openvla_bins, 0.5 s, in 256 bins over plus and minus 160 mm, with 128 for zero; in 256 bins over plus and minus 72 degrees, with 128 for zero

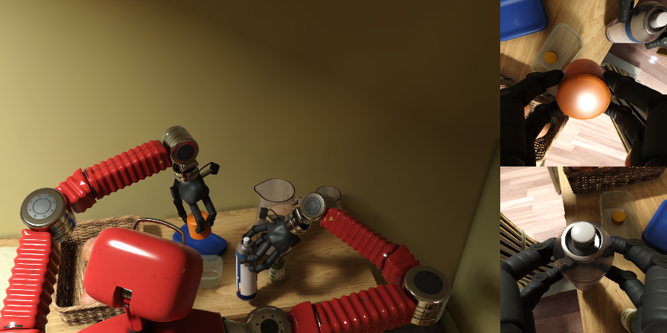R -5 233 1556, -74 56 37, -2 -57 82, 46, tips 18 -30 145, 18 32 146, -18 31 146, -18 -31 145. L -133 138 1523, 13 79 60, 61 41 -67, 39, tips 19 27 146, 18 -28 146, -18 -27 146, -18 27 145. Camera 1333, 0 -79 -62

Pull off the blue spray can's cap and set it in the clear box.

213 126 148 129 137 134 63 128 128 128 128 128 128 128 128 128 128 128 128 121 152 174 121 106 100 49 128 128 128 128 128 128 128 128 128 129 128 128
